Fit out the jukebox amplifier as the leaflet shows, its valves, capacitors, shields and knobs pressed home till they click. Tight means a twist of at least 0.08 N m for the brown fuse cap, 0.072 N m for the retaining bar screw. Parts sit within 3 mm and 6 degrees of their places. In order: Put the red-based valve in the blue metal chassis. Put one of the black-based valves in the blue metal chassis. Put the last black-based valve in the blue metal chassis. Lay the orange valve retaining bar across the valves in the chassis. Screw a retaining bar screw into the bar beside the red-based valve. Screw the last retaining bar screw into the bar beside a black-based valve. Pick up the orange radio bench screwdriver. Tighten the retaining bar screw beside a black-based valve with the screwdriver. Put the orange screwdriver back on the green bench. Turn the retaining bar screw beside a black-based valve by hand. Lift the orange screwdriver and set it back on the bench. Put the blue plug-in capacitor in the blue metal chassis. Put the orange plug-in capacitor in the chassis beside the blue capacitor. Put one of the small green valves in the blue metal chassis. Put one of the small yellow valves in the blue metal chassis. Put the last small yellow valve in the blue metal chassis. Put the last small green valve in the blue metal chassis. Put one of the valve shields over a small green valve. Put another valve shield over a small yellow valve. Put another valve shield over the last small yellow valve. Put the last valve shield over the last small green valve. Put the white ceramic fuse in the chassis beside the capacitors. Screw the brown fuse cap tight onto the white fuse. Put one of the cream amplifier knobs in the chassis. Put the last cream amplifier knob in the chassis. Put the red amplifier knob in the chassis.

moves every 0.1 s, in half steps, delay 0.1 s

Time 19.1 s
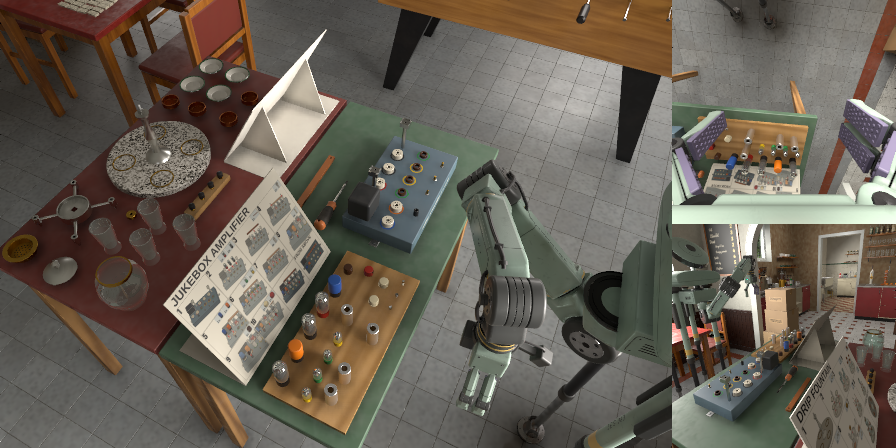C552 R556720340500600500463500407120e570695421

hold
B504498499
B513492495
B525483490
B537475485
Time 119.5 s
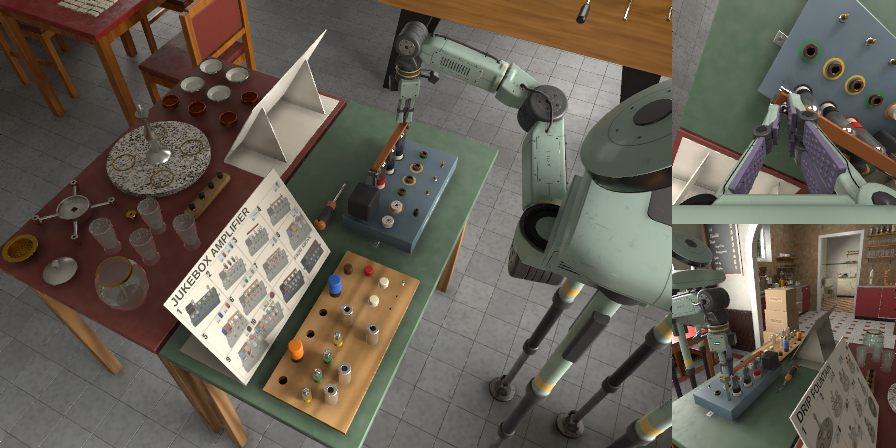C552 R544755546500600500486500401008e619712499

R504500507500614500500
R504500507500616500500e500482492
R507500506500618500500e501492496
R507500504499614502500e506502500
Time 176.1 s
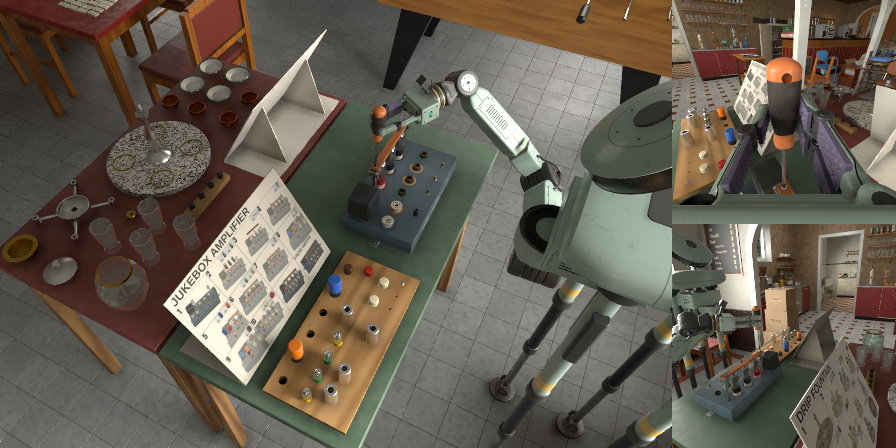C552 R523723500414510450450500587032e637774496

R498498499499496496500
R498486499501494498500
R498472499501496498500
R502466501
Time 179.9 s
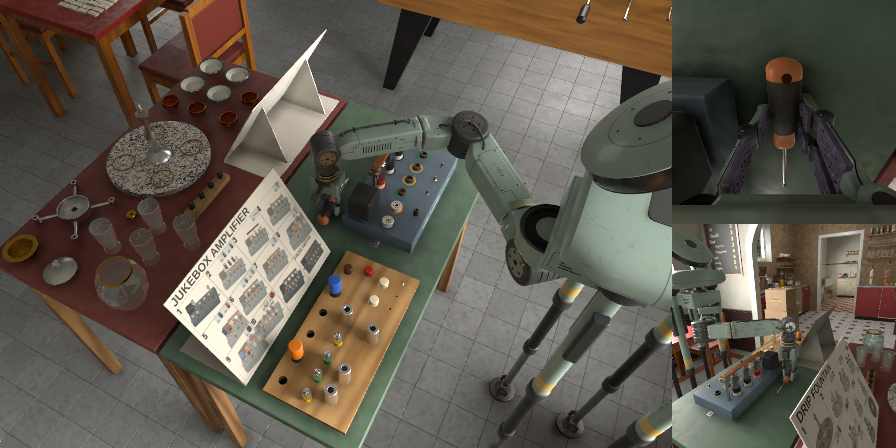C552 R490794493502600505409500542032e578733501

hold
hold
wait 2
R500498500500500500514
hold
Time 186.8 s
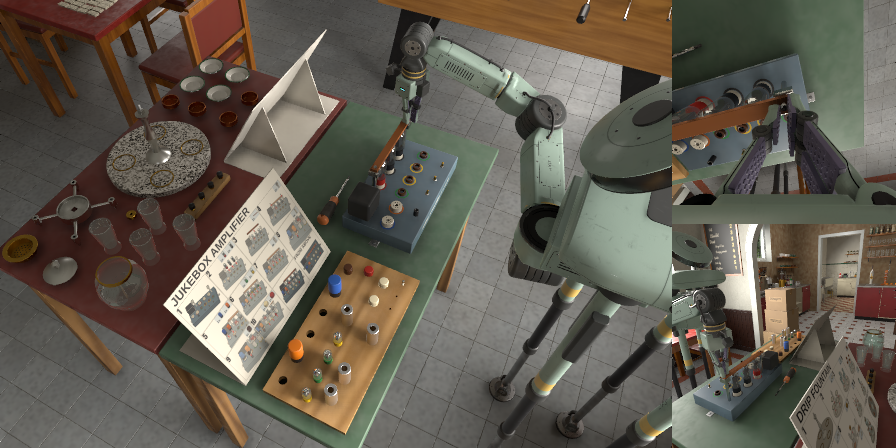C552 R547756544500600500583500556008e622721501

R492498498500614500500e497482495
R492498498500618500500e495480495
R492498500500616500500e495482495
R494498500500616500500e495482495
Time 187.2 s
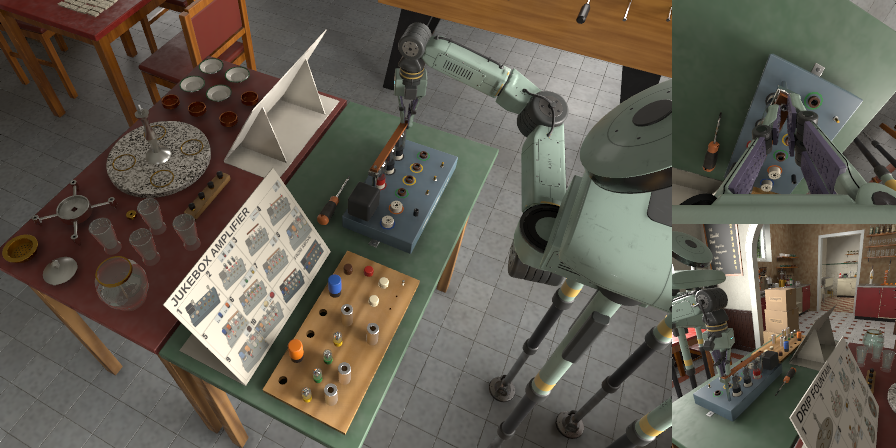C552 R545756544500600500596500472007e621717500

R495498503500616500500
R495498503500616500500e495482495
R497498503500616500500
R499498504500616500500e496480493
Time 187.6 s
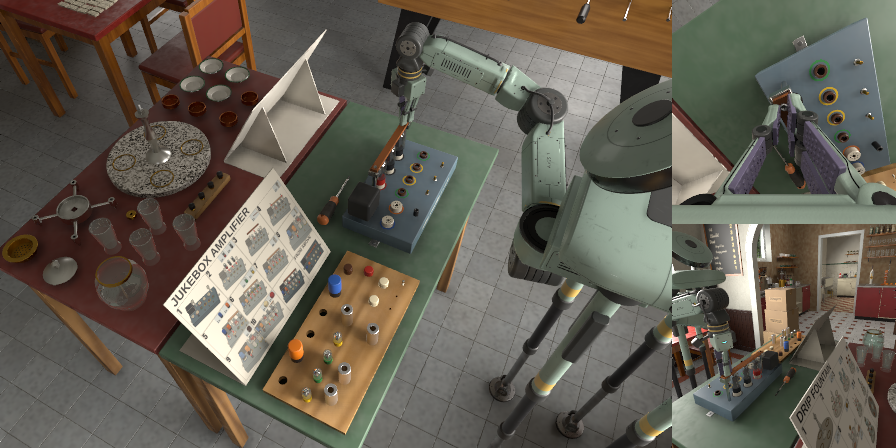C552 R544756545500600500540500408007e620714499

R499498504500616500500
R501498504500616500500e496478491
R503498503500618500500
R504498501500618500500
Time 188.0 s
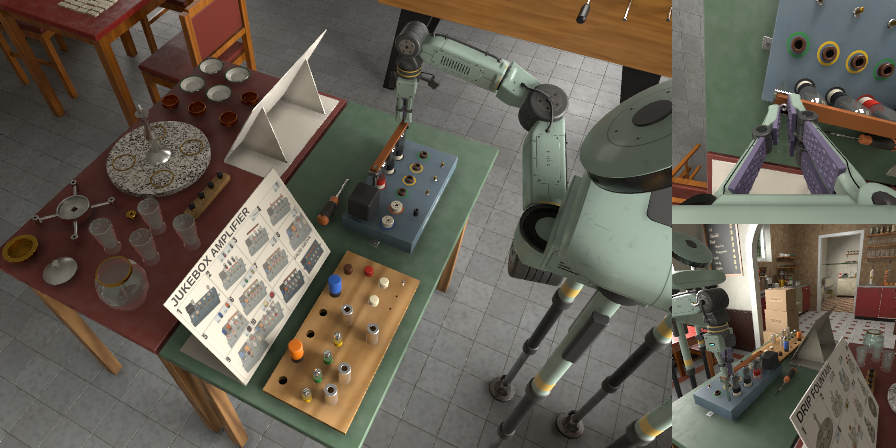C552 R544756546500600500455500411007e619710498

R504498501500614500500e502500501
R506498500498616499500
R507498498498618499500e504504501
R505498495500616500500
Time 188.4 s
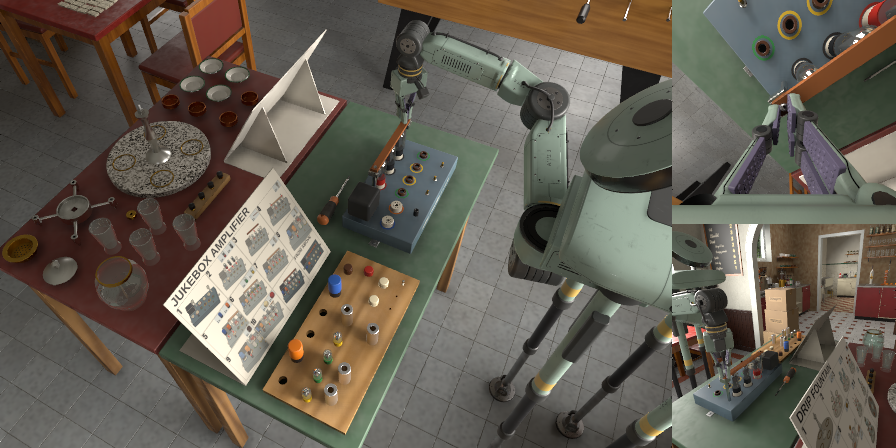C552 R545756547500600500402500478007e620710498

R505498495500616500500
R504498493499618502500e508504500
R504498493499616502500e506500500
R502498492498614501500e506502500
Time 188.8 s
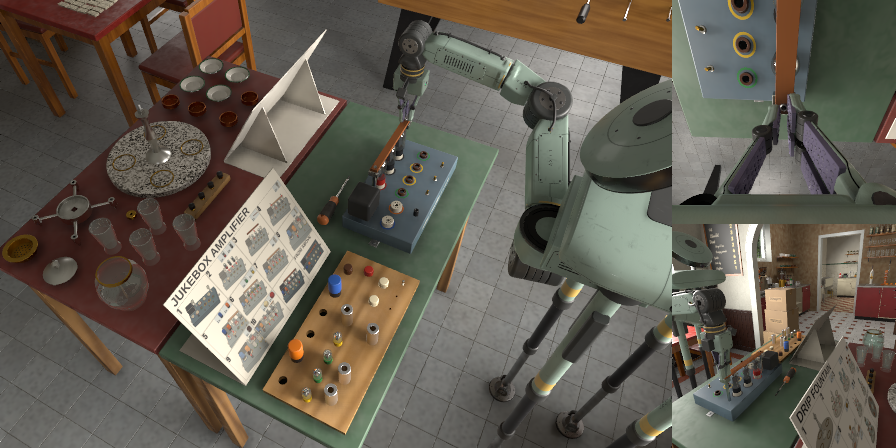C552 R547756547500600501421500562007e621709497

R503498490498616501500e504502501
R501498490500618500500e504492495
R498498491500606500500e500482492
R498498493499566502500
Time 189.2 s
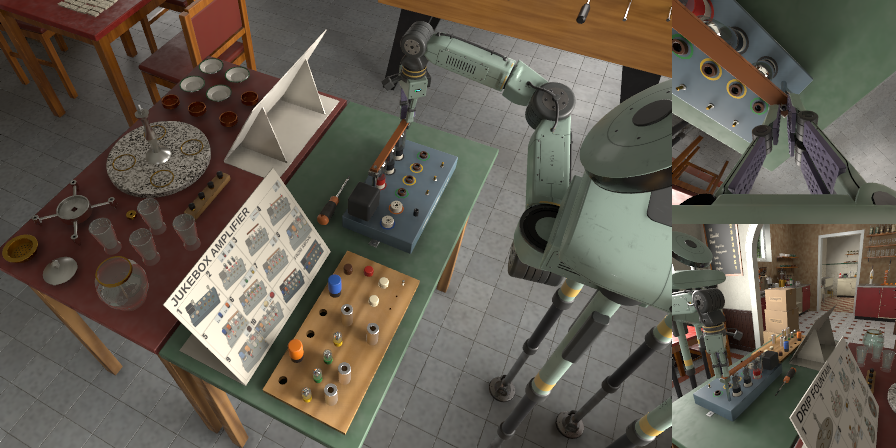C552 R547756546501600501496499600007e622707496

hold
hold
R499498498498500499500
hold
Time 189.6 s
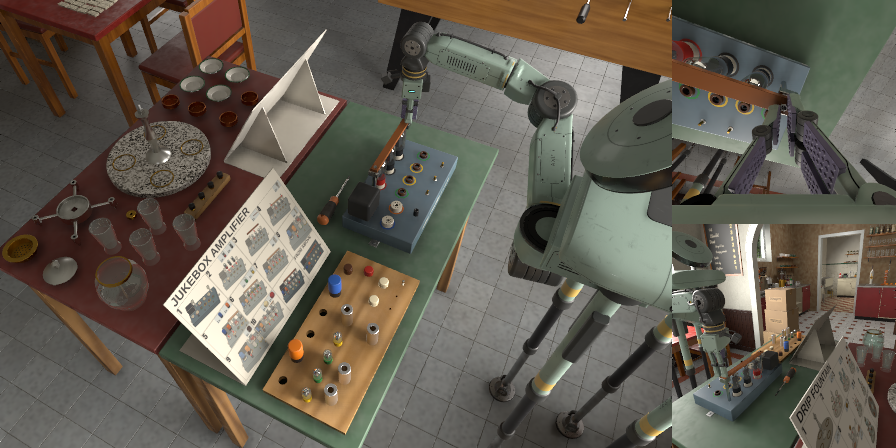C552 R547756545500600500516500599007e622707496

hold
R498498499499448502510
R497498503499398502508e499522510
R497500503500380500500
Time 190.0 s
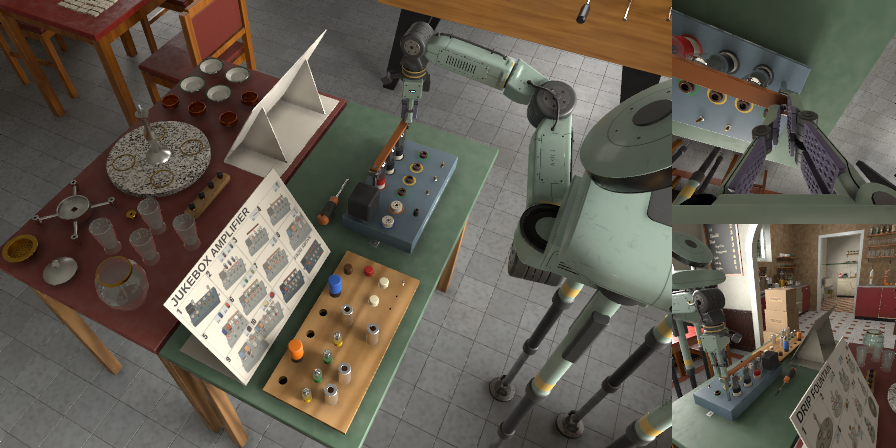C552 R547755545500600500492500600011e622709497

R496502505500378500500e493522510
R496502505498378499500
R496500505500380500500e491520510
R495500503500380500500
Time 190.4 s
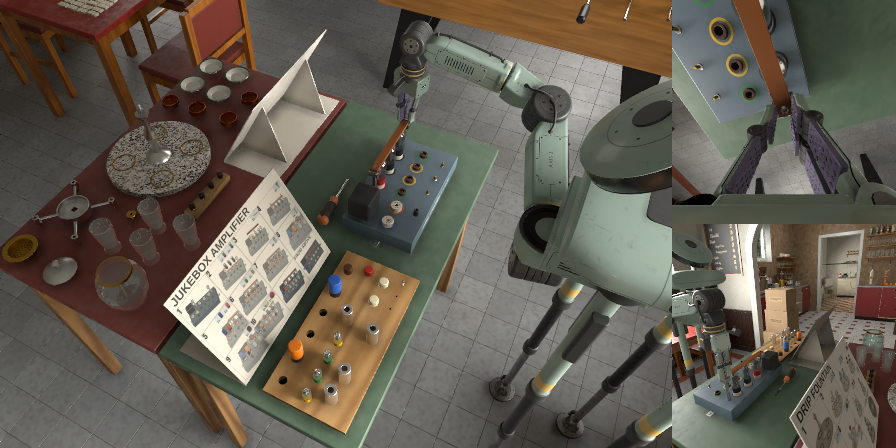C552 R546756546500600499416500555016e621714499

R493500502500382500500e491516508
R494502500500382500500
R494500498502382501500e496514505
R495500496502382501500
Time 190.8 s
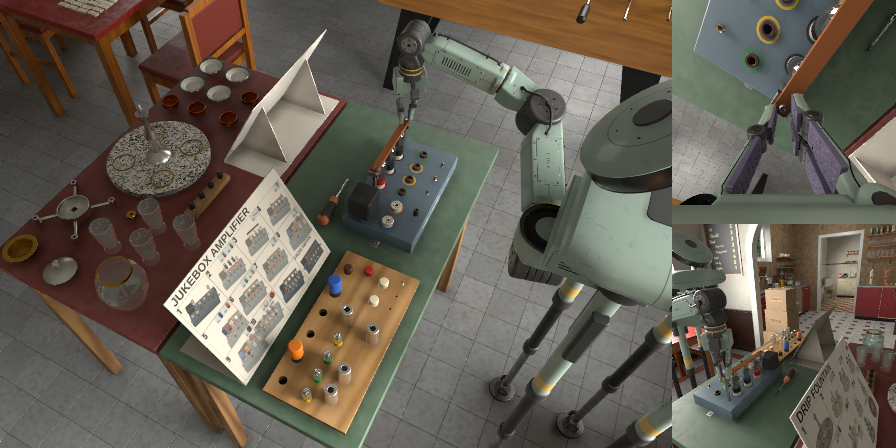C552 R545756547500600499405500468016e619718501

R495500496500382500500e495512505
R497500495500382500500
R498500493500380500500e497508503
R500502494501382498500e501488496
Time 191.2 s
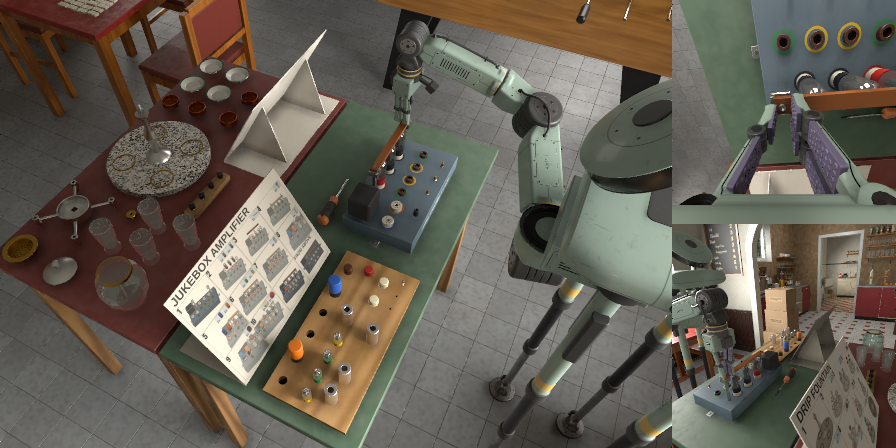C552 R544756546500600500465500406016e619721502

R500500494500380500500e504484495
R502500494500382500500
R503500497500382500500e503512503
R504500495500382500500e507490496
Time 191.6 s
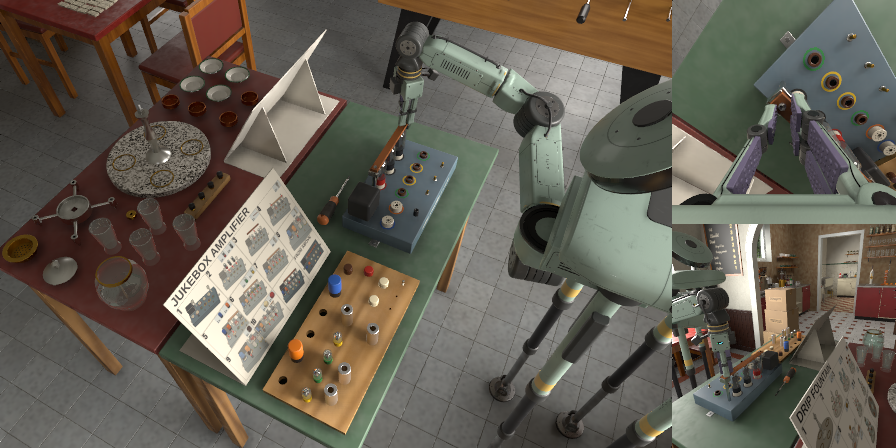C552 R544756544500600500552500415016e620720501

R505500495500382500500e507488496
R507500498500380500500
R506502500500380500500e505514504
R506502502500380500500e507492496
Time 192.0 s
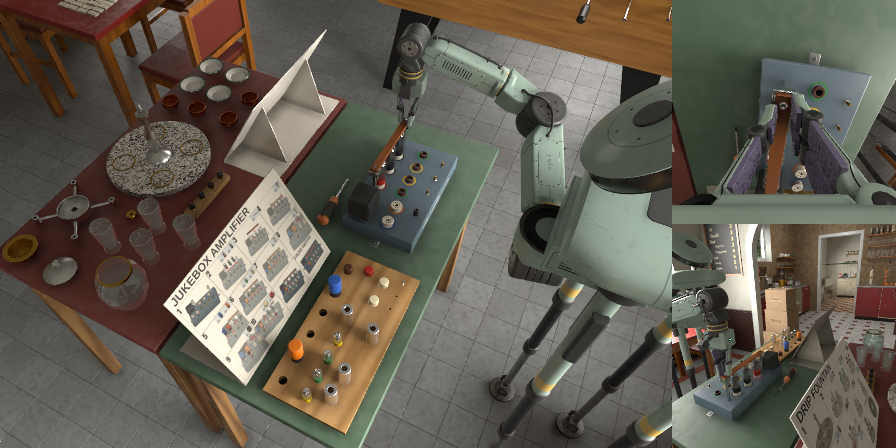C552 R545756544500600500599500487016e621721501

R504500499500396500491e505486495
R500500500500482500500
R496502499500570500500e499486496
R492500500500612500500
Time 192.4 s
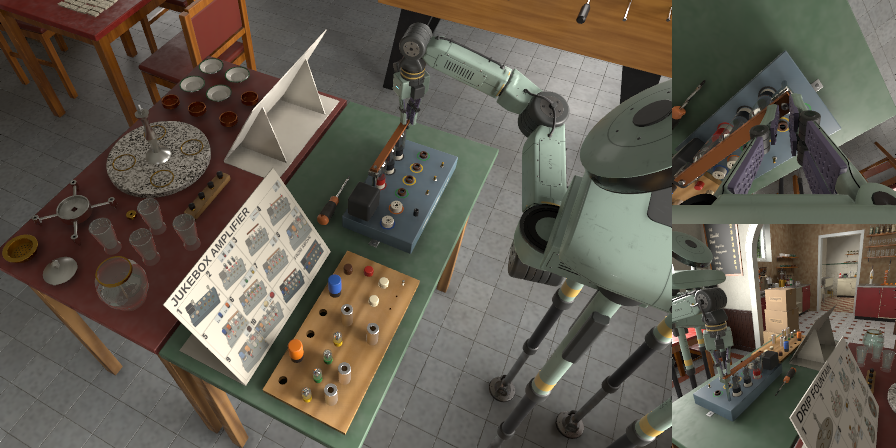C552 R546756544500600500596500526008e622718500

R492500500500620500500e495482495
R493500502500618500497e496478493
R495500503500618500500
R495500503500620500500e495484495
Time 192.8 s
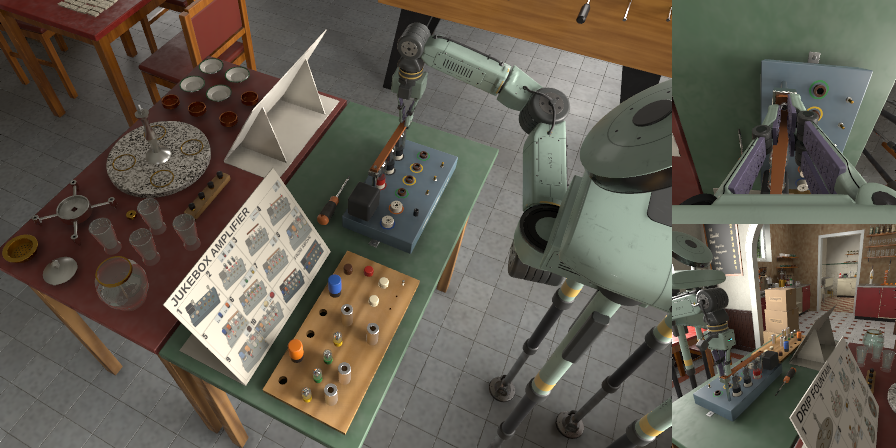C552 R545756544500600500581500441008e620714499

R497500503500618500500e496480493
R499500504500618500500
R501500504500618500500e496478491
R503500505500618500500e499490496
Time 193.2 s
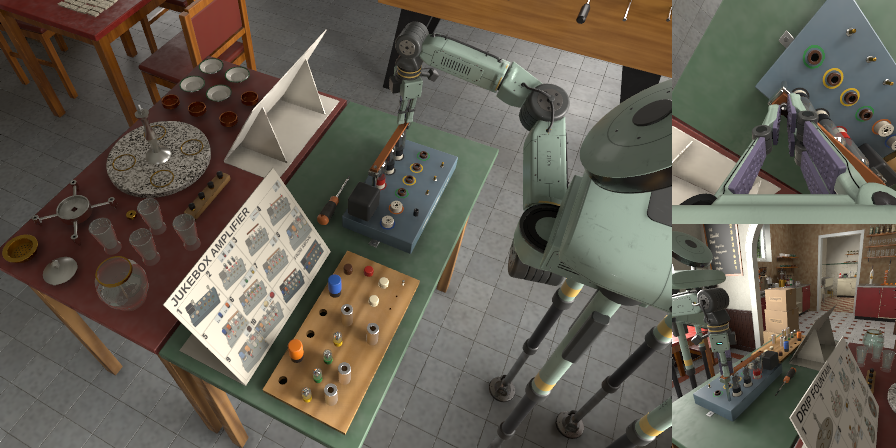C552 R544756545500600500504500400008e619710498

R503500503500620500500
R504500501498620499500
R506500500498620499500e501506502
R506500500498620499500
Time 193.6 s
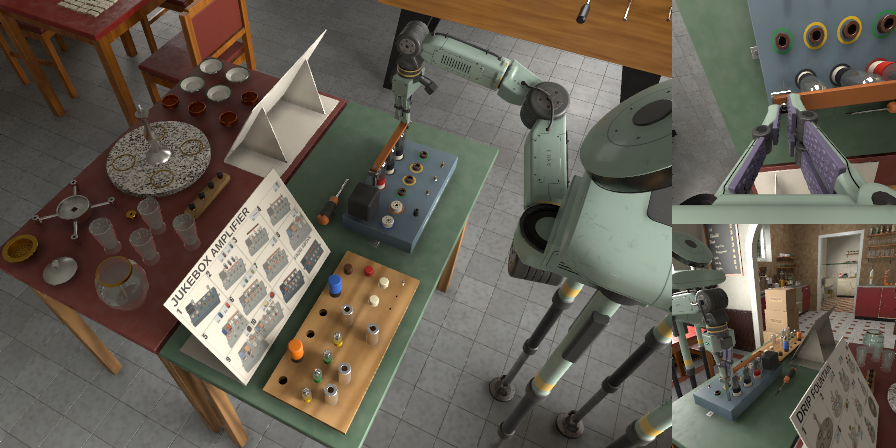C552 R545756547500600500424500435008e619710498

R507500498500618500500
R505500495500616500500e506502500
R506500493498616499500
R504500493498618499500
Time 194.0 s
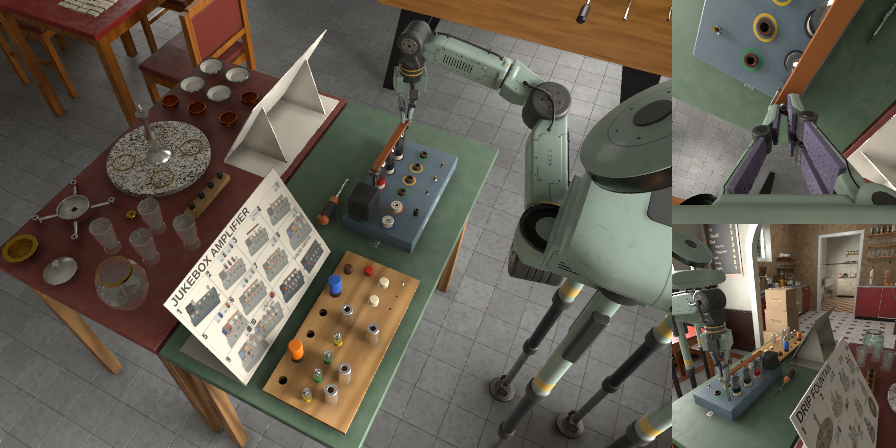C552 R546756547500600501402500519008e620709497

R505500491498618499500e506502500
R503500490499616502500
R501500490499618502500e508506502
R499500489498620501500e504500499
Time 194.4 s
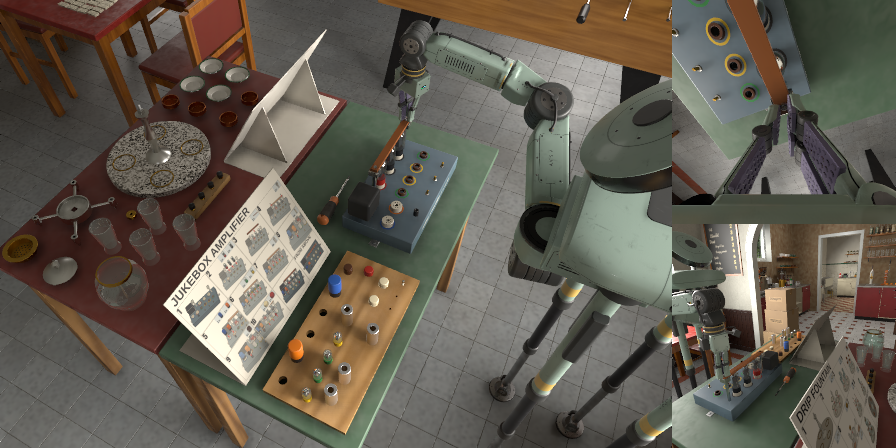C552 R547756546500600501453499588008e622709497

R498500491498610501500e502488494
R496500493500570500500
R497500495500526500500
R497500497
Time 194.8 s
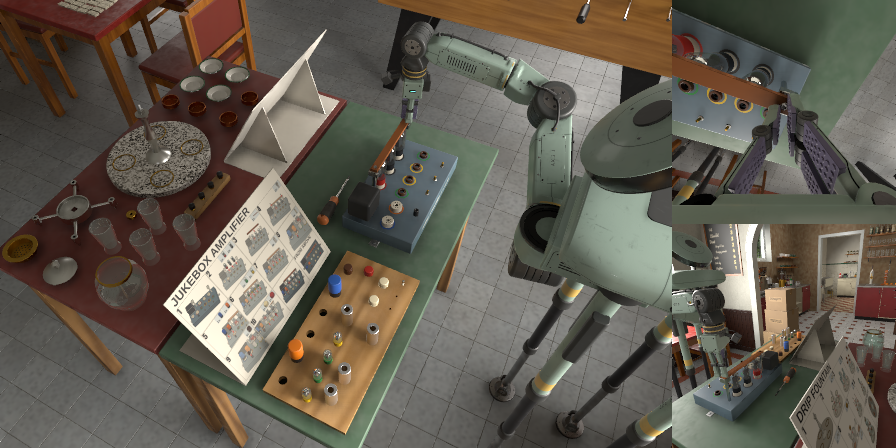C552 R548756545501600501516499599008e622707496

hold
R497500497500490500508
R496500501500448500500
R497502503498402499500e497522510
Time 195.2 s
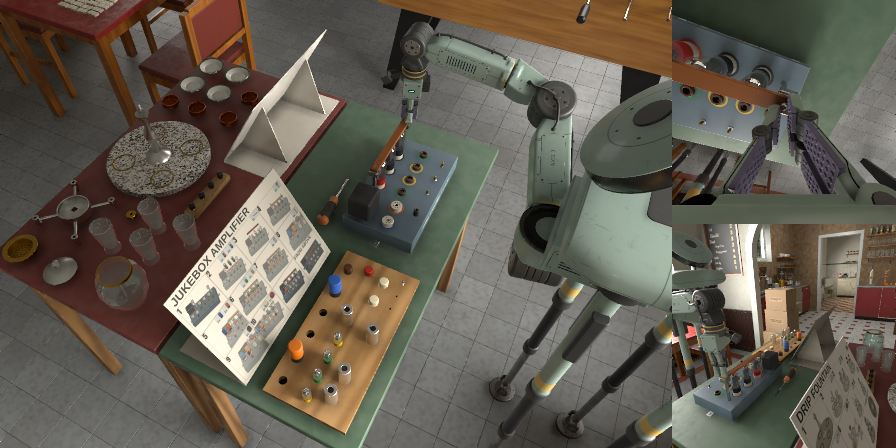C552 R547756545500600501510499599012e622709497

R498502506498382499500
R498502506500382500500e497524510
R498502506500380500500
R496502505500382500500e493520510
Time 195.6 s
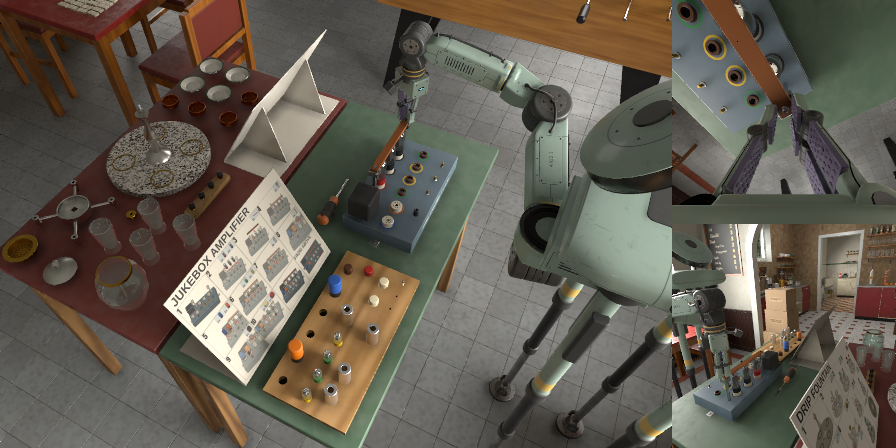C552 R547756546500600500430500572016e621714499

R495502505500380500500
R494502500500380500500e491516508
R494502500500382500500
R494502498500380500500e495512505
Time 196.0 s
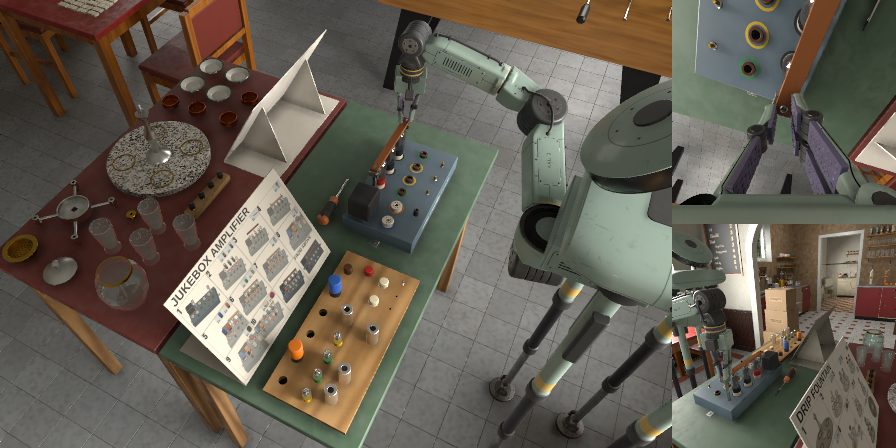C552 R546756547500600500400500491016e620718501

R495502496500380500500
R495502496500382500500e495512505
R495502496500382500500
R497502495500382500500e500498500
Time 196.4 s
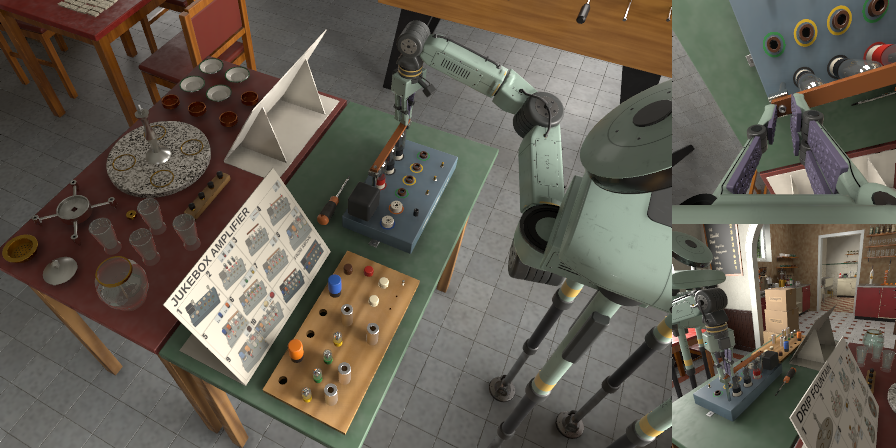C552 R544756546500600500445499416016e619721502

R500502494500380500500e503488497
R500502494502382501500e507496498
R500502494500382500500
R502502494500382500500e504500499
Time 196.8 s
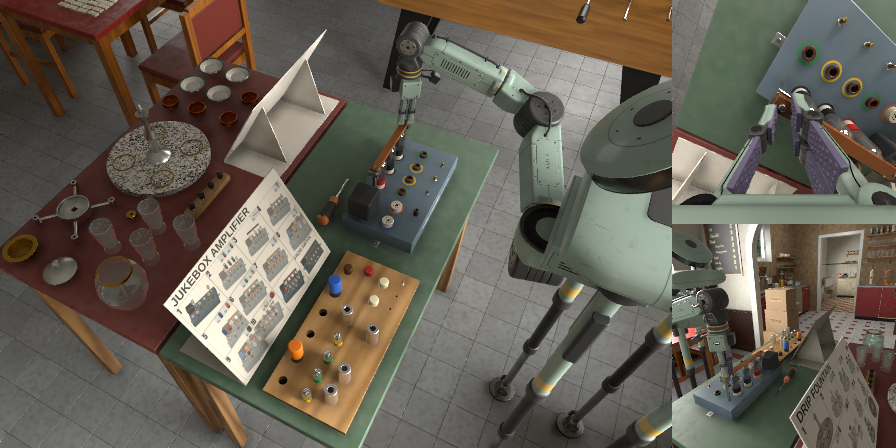C552 R544756545500600500532500405016e619720502

R505502497500380500500e510488494
R507502498500382500500
R507502498500382500500e505512504
R507502498500380500500e507496498
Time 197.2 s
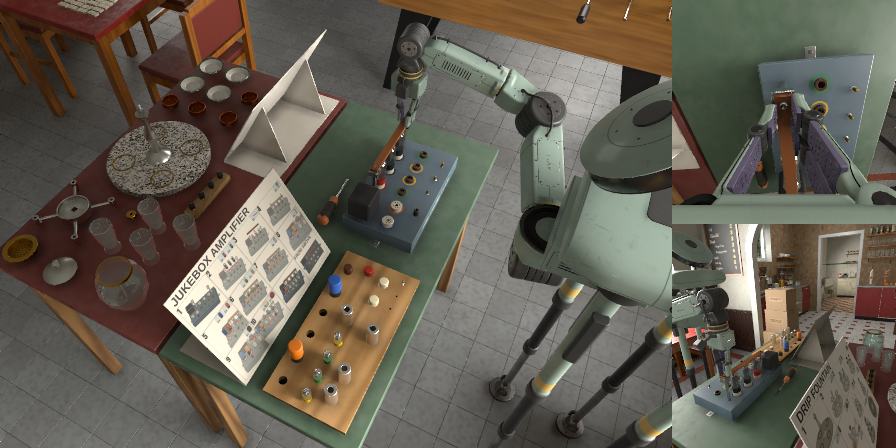C552 R545756544500600500594500467016e621720501

R506502502500382500500e507490496
R506502502500398500491e504496499
R500502500500480500500
R496502499500570500500e499490498
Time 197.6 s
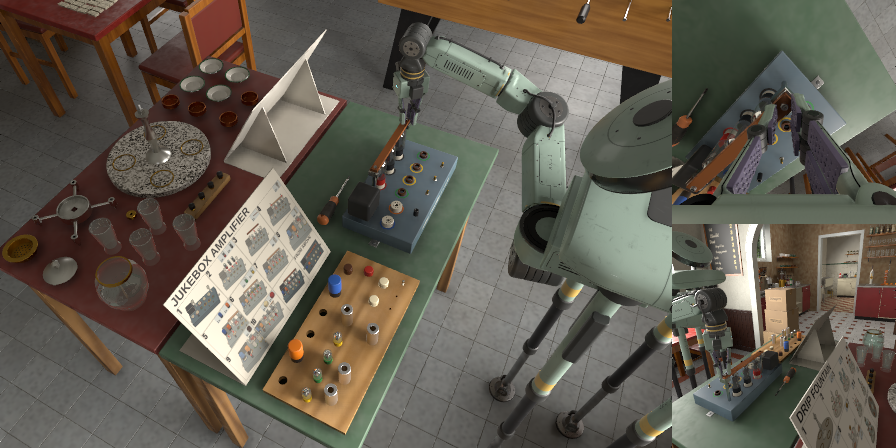C552 R546756544500600500592500539015e622719501

R494502500500610500500
R492502500500620500500e495482495
R493502502500620500500e496478493
R495502503500618500497
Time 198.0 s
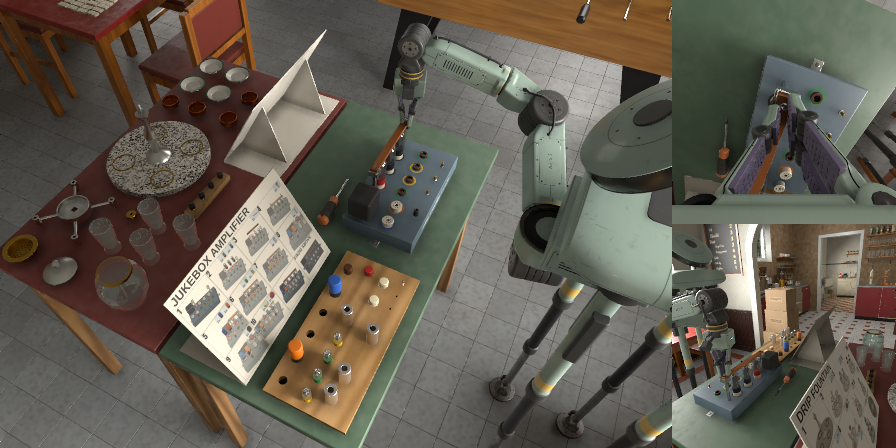C552 R545756544500600500592500460008e621715500

R497502503500616500500e495482495
R497502503500618500500
R499502504500620500500e494478492
R501502504500618500500
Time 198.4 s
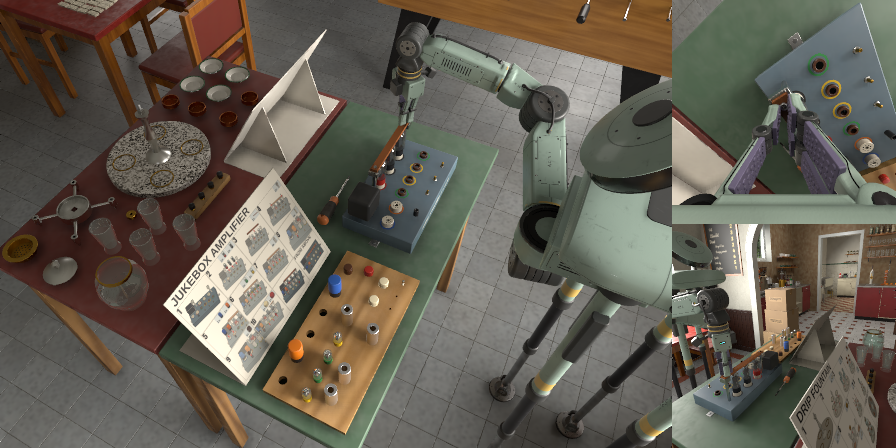C552 R544756545500600500527500404008e620711498

R503502505500620500500
R503502503498618499500
R506502502500620500500
R506502500500618500500
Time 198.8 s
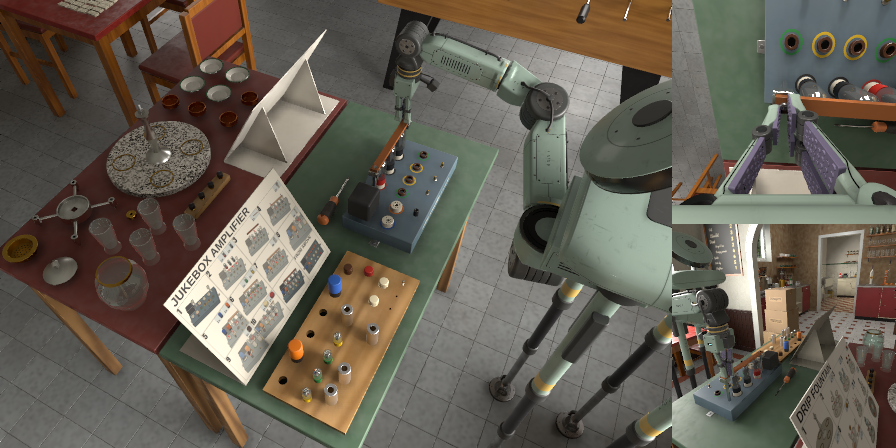C552 R544756547500600500441500419008e619709497

R506502500498620499500e503506503
R507502498498620499500
R505502495498618499500e506506502
R506502493500618500500
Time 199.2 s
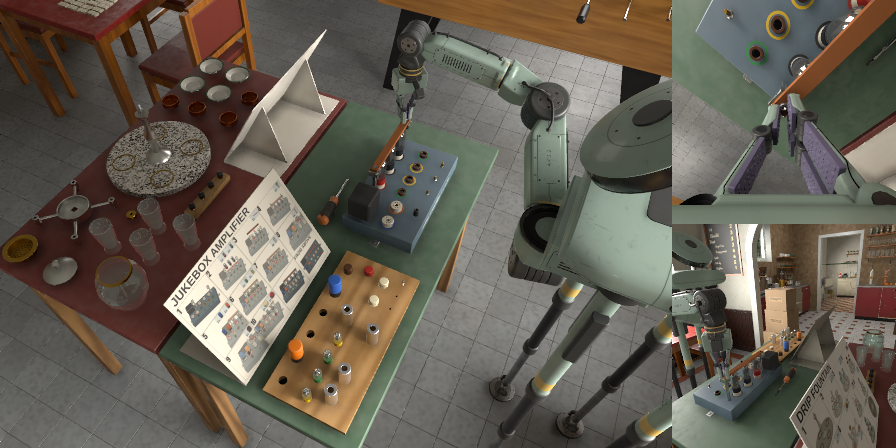C552 R546756547500600500400500496008e620710497

R504502493500618500500
R505502491498620499500e506506502
R503502490498620499500e506504502
R501502490498620499500e504502501
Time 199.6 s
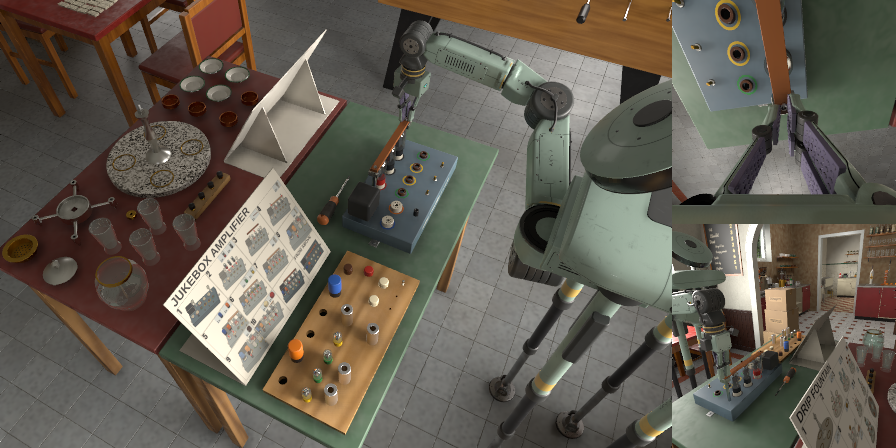C552 R547756547500600500434500575008e622709497

R499502489499620502500e506502500
R497502489499612502500e502496499
R494502492498568501500e499492498
R491502495498524501500e496496499
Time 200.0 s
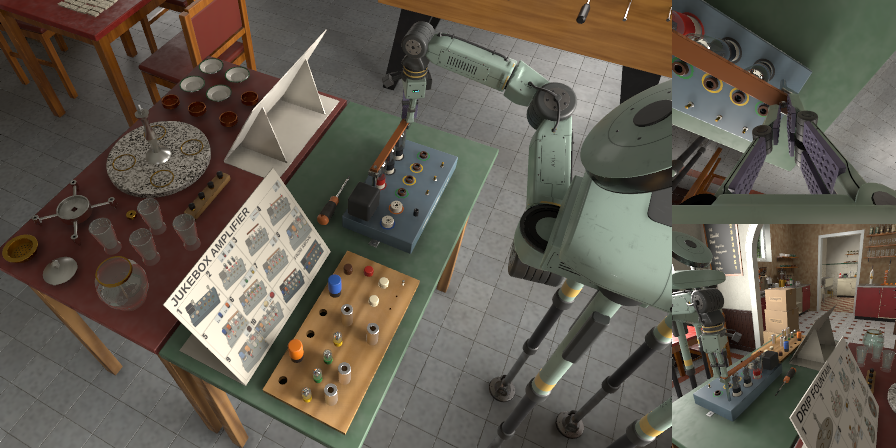C552 R548756545500600500512500599007e623708496

Re498502501
hold
R490502497500498500512
R490500497
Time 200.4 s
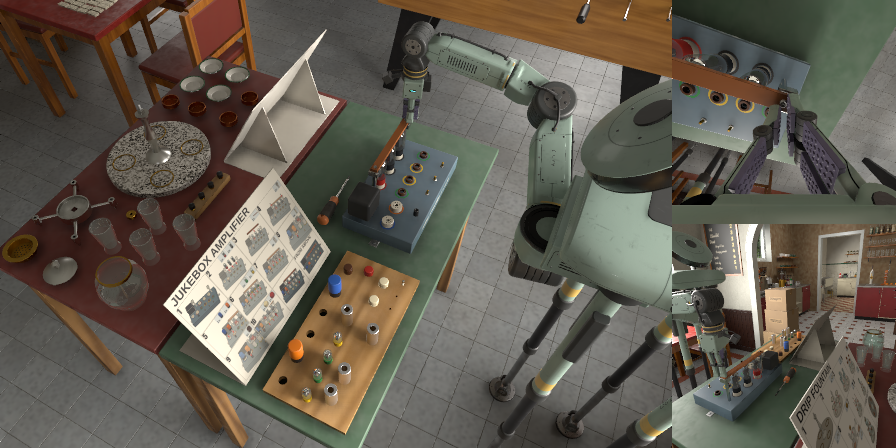C552 R548756545501600500517500599006e622708496

hold
hold
R496500499501498502500
hold
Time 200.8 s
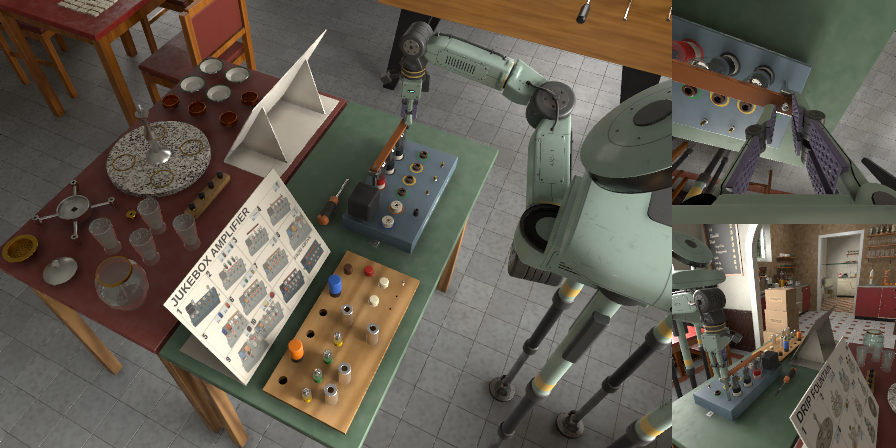C552 R547756545501600500516500599018e622708496

hold
hold
hold
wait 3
R501500502
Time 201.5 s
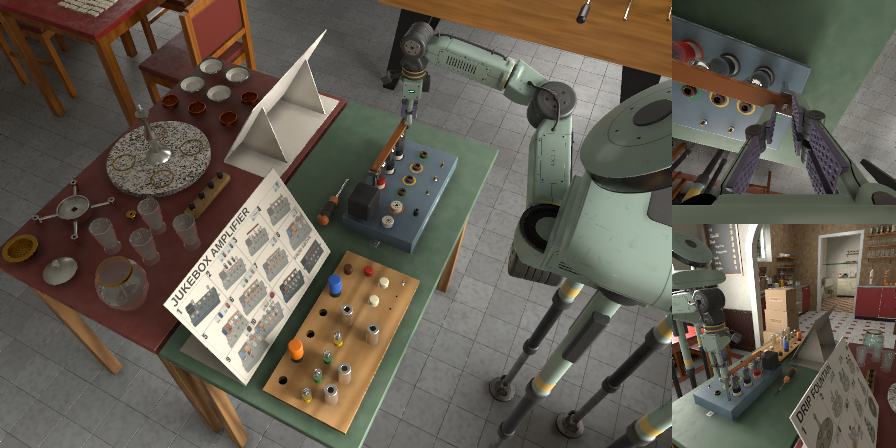C552 R547756545500600500516500599018e622708496

hold
hold
hold
R485482487500492500500
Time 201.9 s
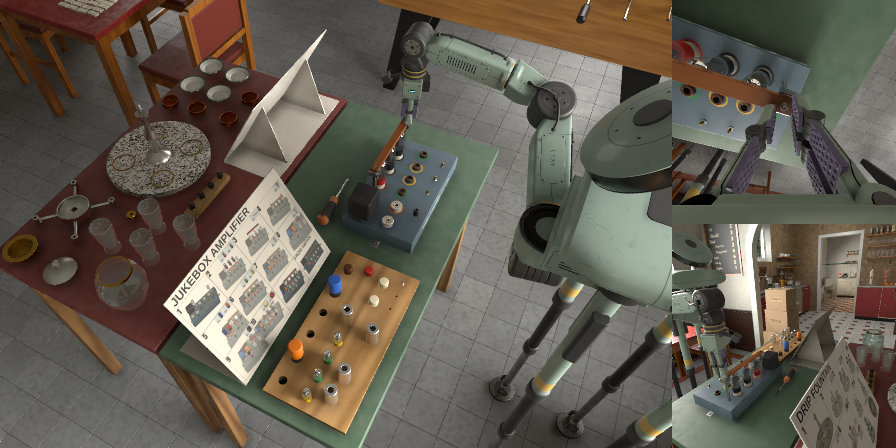C552 R547756545500600500516500599018e622708496

R468466474499482498500
R438464455499466498500
R411476439501454498532e435490502
R391500431501442496500e420498502
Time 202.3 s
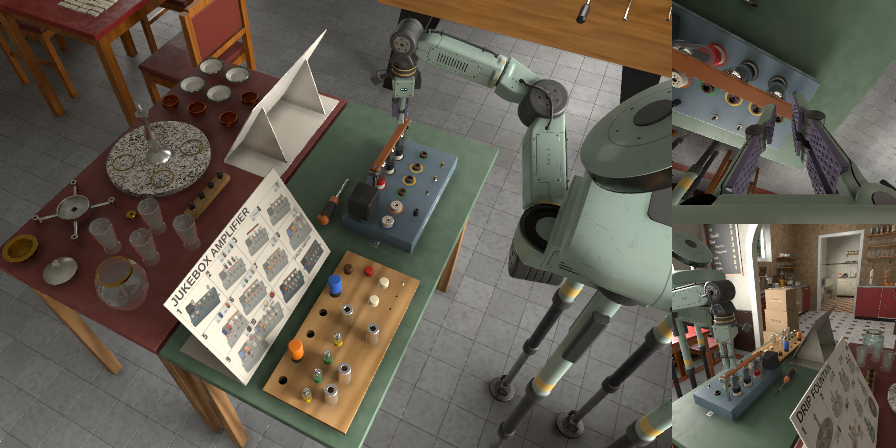C552 R535749536501600500493500600019e613706497

R383526429502436494500e409512505
R383552429501434496500e410528510
R386570424501434496500e415536507
R396576414502436499500e422536503
